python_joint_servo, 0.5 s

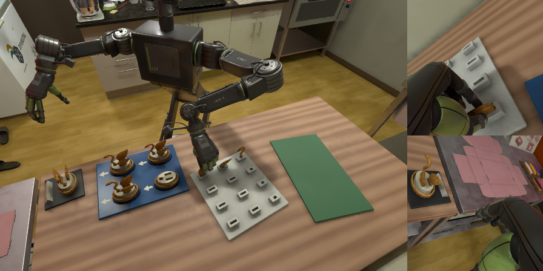R joints 78 57 -52 114 -117 96 -129, 493 -268 197, 1 0 -100, 100 -8 1, 96, tips 15 -12 123, 21 106 124, 4 106 125, -13 107 122, -28 104 102. L joints 111 54 -125 121 50 -88 118, 477 316 55, 9 9 -99, -68 -73 -13, 0, tips 15 -35 124, 16 -56 126, 7 -43 74, -10 -41 65, -21 -39 59. Torso joints 370. Base. Camera 912 444 728, -65 -19 -73, -30 95 2
right.servo_j([1.363, 0.997, -0.906, 1.994, -2.040, 1.683, -2.251])
right.gripper.move(0.096)
right.move_thumb(0.015, -0.012, 0.123)
right.move_index(0.021, 0.106, 0.124)
right.move_middle(0.004, 0.106, 0.125)
right.move_ring(-0.013, 0.107, 0.122)
right.move_little(-0.028, 0.104, 0.102)
left.servo_j([1.938, 0.944, -2.175, 2.104, 0.880, -1.529, 2.067])
left.gripper.move(0.000)
left.move_thumb(0.015, -0.035, 0.124)
left.move_index(0.016, -0.056, 0.126)
left.move_middle(0.007, -0.043, 0.074)
left.move_ring(-0.010, -0.041, 0.065)
left.move_little(-0.021, -0.039, 0.059)
torso.move(0.370)
base.move(0.000, 0.000, 0.000)

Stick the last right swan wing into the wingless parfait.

left.move_thumb(0.016, -0.042, 0.122)
left.move_index(0.017, -0.050, 0.123)
left.move_middle(0.007, -0.043, 0.069)
left.move_ring(-0.010, -0.041, 0.059)
left.move_little(-0.021, -0.039, 0.054)
